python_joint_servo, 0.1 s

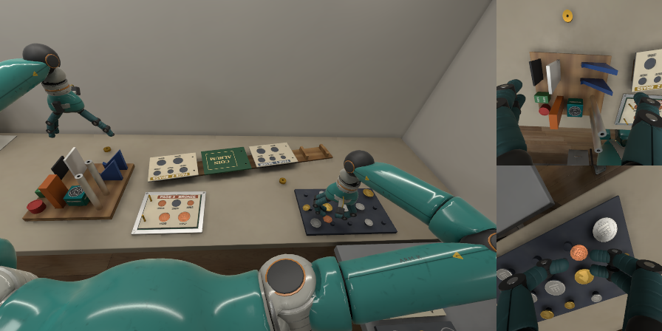R joints 102 121 -81 118 -75 76 133, 381 -464 37, 1 1 -100, 38 92 1, 27, tips 0 -22 129, 12 22 131, -12 21 130. L joints 133 72 -87 63 -74 103 -69, 608 351 189, 0 0 -100, 0 -100 0, 126, tips 0 88 137, 12 -87 138, -12 -87 138. Torso joints 354. Base. Camera -30 -130 651, 72 -8 -68, -6 -100 6
right.servo_j([1.781, 2.104, -1.409, 2.060, -1.309, 1.333, 2.324])
right.gripper.move(0.027)
right.move_thumb(0.000, -0.022, 0.129)
right.move_index(0.012, 0.022, 0.131)
right.move_middle(-0.012, 0.021, 0.130)
left.servo_j([2.323, 1.257, -1.519, 1.098, -1.297, 1.797, -1.210])
left.gripper.move(0.126)
left.move_thumb(0.000, 0.088, 0.137)
left.move_index(0.012, -0.087, 0.138)
left.move_middle(-0.012, -0.087, 0.138)
torso.move(0.354)
base.move(0.000, 0.000, 0.000)

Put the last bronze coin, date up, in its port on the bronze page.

right.servo_j([1.761, 2.091, -1.425, 2.054, -1.323, 1.299, 2.324])
right.move_thumb(0.000, -0.023, 0.129)
left.move_index(0.012, -0.088, 0.138)
left.move_middle(-0.012, -0.087, 0.139)
